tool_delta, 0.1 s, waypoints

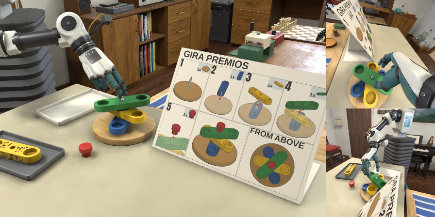R -137 396 929, 35 92 17, 47 -2 -88, 52, tips 15 13 124, 24 80 126, 7 80 125, -10 40 66, -21 39 60. Base. Camera 544, 0 44 90, 100 0 0

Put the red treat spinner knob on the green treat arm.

R491510491503496489499t500501500i500501500m499501500r500500500l500500500 B500500500
